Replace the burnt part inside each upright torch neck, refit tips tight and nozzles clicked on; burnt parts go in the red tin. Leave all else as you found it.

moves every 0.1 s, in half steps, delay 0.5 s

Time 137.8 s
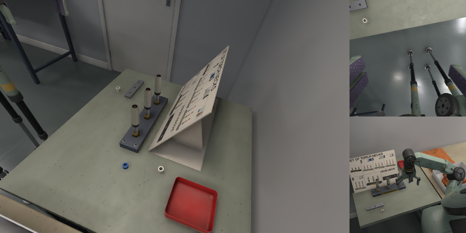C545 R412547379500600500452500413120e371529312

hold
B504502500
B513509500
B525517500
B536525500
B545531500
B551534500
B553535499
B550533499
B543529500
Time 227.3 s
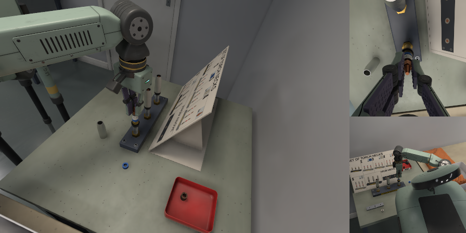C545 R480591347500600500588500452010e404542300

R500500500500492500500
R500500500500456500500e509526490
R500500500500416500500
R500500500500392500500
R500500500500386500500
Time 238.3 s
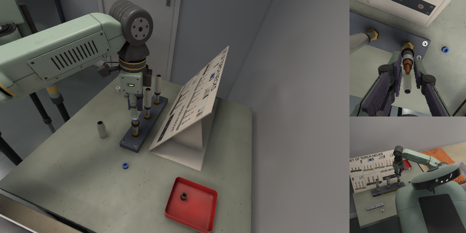C545 R480591347500600500502500400013e409555297

hold
R500500500500508500500
R500500500500544500500
R500500500500586500500
R500500500500610500500e480454511
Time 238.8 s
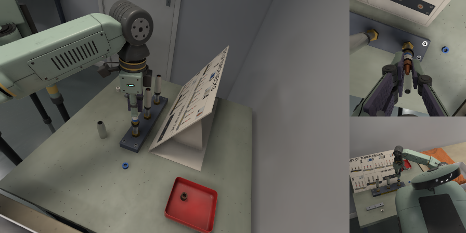C545 R480591347500600500502500400011e409555297

R500500500500614500500
R502500501500614500500e487470509
R502500501500612500500e495490503
R502500501500614500500e502506499
R502500501500612500500
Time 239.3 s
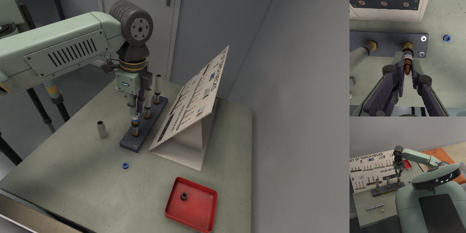C545 R480591347500600500444500417010e407549298

R502500501500612500500e501502498
R502500501500614500500e501504498
R502500501500612500500e503508497
R502500501500612500500e499496502
R502500501500612500500e500500500
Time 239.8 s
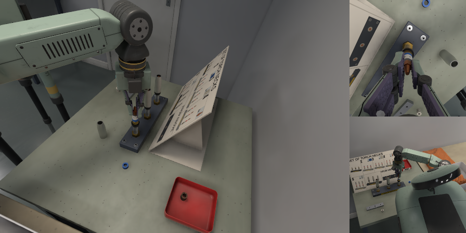C545 R480591347500600500400500492010e405545299

R502500499500614500500e498496501
R501500498500614500500e500500500
R501500498500614500500e502504499
R501500498500614500500e502504499
R501500498500614500500e502502501
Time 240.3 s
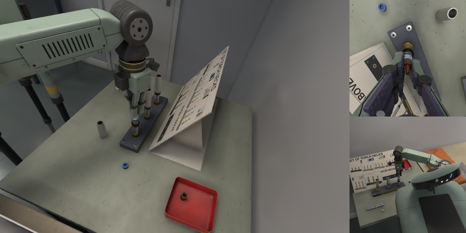C545 R480591347500600500440500580010e405545299

R500500500500612500500e499496502
R500500500500612500500e502506499
R500500500500616500500e499496502
R500500500500614500500e501502498
R500500500500614500500e498492501
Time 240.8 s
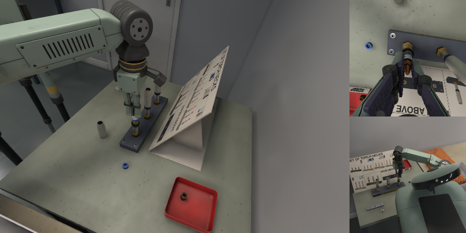C545 R480591347500600500536500593010e405545299

R500500500500612500500e500500500
R500500500500614500500e495492503
R500500500500606500500
R500500500500568500500
R500500500500526500500
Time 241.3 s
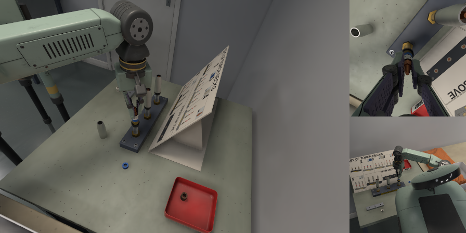C545 R480591347500600500598500520010e405545299

hold
hold
R500500500502500501510
hold
R500500500500500500500
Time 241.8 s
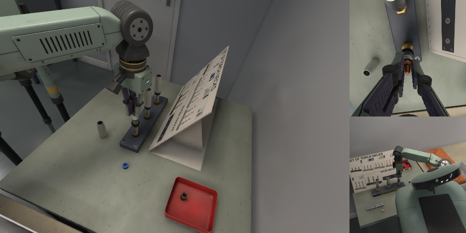C545 R480591347500600500587500451010e404541300

hold
R500500500500476500500
R500500500500434500500
R500500500500400500500
R500500500500390500500e521548485
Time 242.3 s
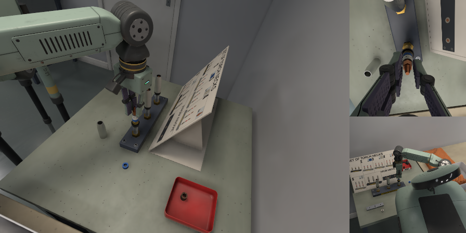C545 R480591347500600500587500451021e404541300

R500500500500388500500
R500500500500388500500
R500500500498386499500e507520496
R500500500500386500500e504510499
R500500500500386500500e498496501
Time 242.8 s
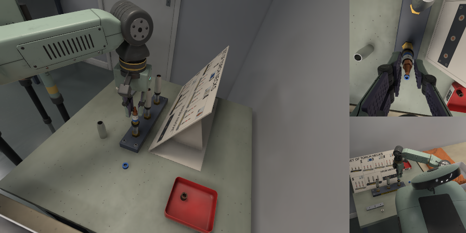C545 R480591347500600500598500519021e407548298

R500500500500388500500e500500500
R500500500501386498500e496492501
R500500500501384498500
R500500500500386500500e502506499
R500502500500386500500e502500501
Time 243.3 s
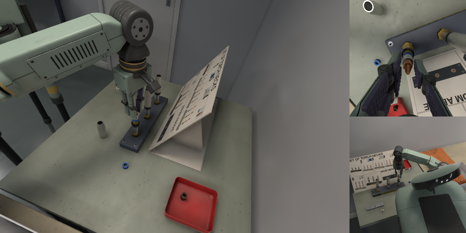C545 R480591347500600500546500589021e409554297

R500500500500388500500e499494502
R500500500500388500500e498498499
R500500500500388500500e498500499
R500500500500386500500e500500500
R500500500500388500500e498498499
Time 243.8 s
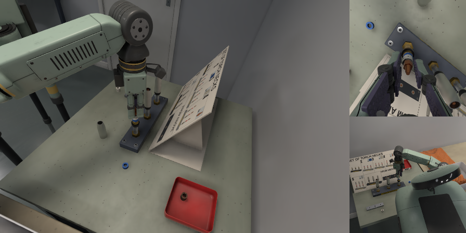C545 R480591347500600500449500586021e409554297

R500500500501386498500e498496501
R500500500501386498500
R500500500500386500500e502500501
R502500501500388500500e504500501
R500500500498386499500e498492501
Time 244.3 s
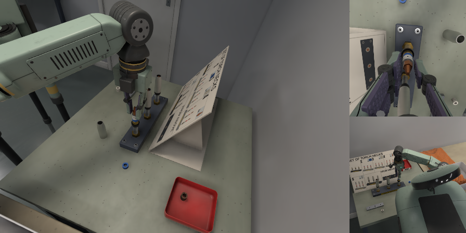C545 R480591347500600500400500504021e409554297

R500500500500388500500e500502500
R500500500500386500500e498492501
R500500500500412500500
R500500500500452500500
R500500500
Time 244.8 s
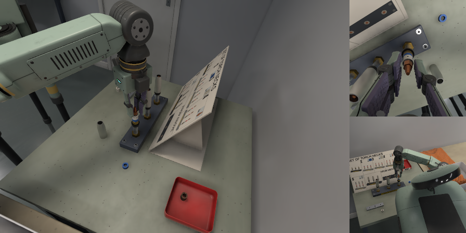C545 R480591347500600500453500412021e409554297

hold
R500500500500502500479
R500500500
hold
hold
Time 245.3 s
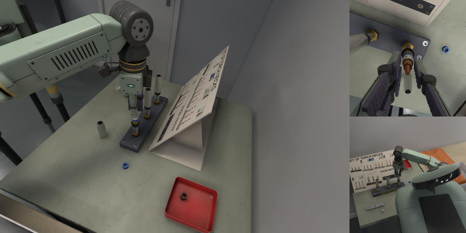C545 R480591347500600500502500400021e409555297

hold
hold
hold
hold
R500500500500524500500e493482504
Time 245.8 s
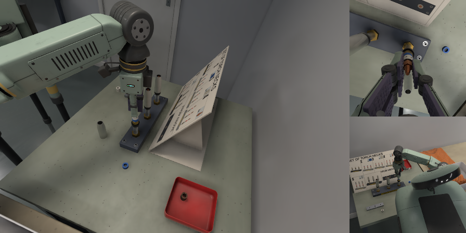C545 R480591347499600500501500400012e409554297

R500500500500566500500
R500500500500600500500
R500500500500610500500
R500500500500612500500e487468509
R502500501500614500500e494484505
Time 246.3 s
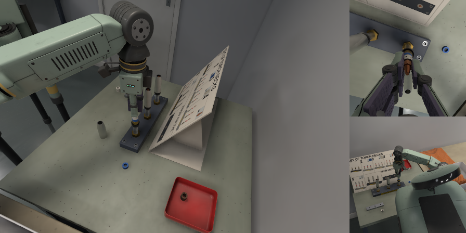C545 R480591347500600500495500400011e409553297

R502500501500614500500e502502501
R502500501500614500500e499498502
R502500501500614500500e502502501
R502500501500614500500e500498500
R502500501500612500500e505508497
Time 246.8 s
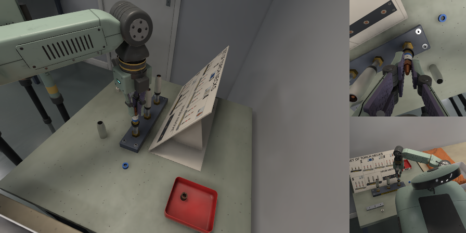C545 R480592347500600500416500445010e405545299

R502500501500612500500e501496502
R502500501500614500500e502502501
R502500499500614500500e499494504
R502500499500614500500e502502501
R501500498500614500500e502502499
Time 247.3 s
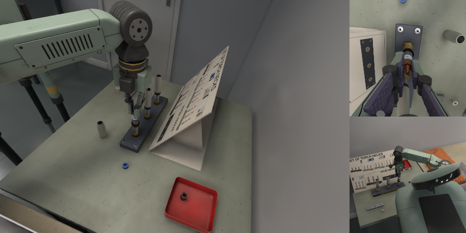C545 R480592347500600500414500551010e405546299

R501500498500614500500e502504499
R501500498500616500500e500500500
R501500498500616500500e500500500
R501500498500614500500e502506499
R500500500500614500500e500498500
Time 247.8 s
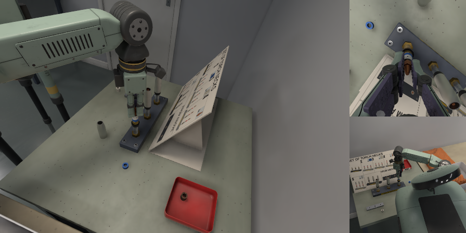C545 R480592347500600500486500599010e405545299

R500500500500612500500e500500500
R500500500500612500500e498494501
R500500500502614501500e500502500
R500500500502614501500e498494501
R500500500500614500500
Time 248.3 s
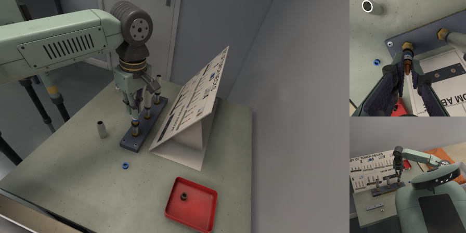C545 R480592347500600500583500556010e405546299

R500500500500590500500
R500500500500546500500e494486507
hold
hold
hold
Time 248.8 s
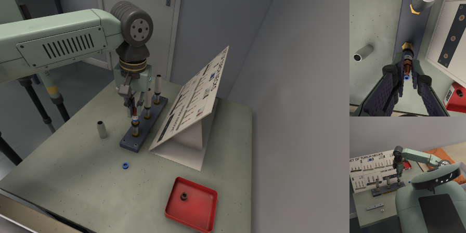C545 R480592347500600500595500469010e404543300

R500498500500500500510
hold
R500500500
hold
R500500500500476500500
